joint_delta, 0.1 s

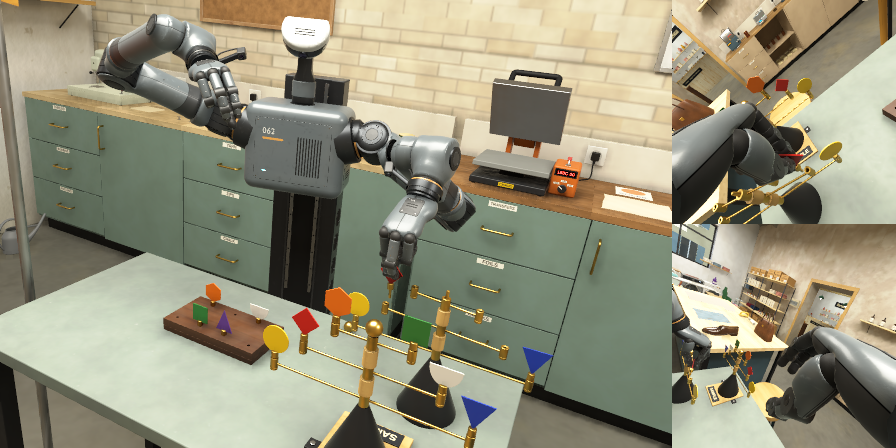R joints 102 76 -67 104 -84 44 -139, 552 -3 469, 26 45 -85, 83 34 44, 46, tips 17 16 123, 26 78 124, 6 78 124, -13 40 67. L joints 36 57 -6 102 62 -87 10, 630 339 252, 1 -1 -100, -96 29 -1, 0, tips 17 -37 124, 24 -49 124, 6 -54 124, -14 -43 56. Torso joints 616. Camera 1489 381 645, -92 -16 -35, -21 97 10

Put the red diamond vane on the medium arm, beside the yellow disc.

R500500500500500501500501t500499500i500500500m500500500r500500499 L491492495512461499585500t503488496i500504498m500503498r500500500
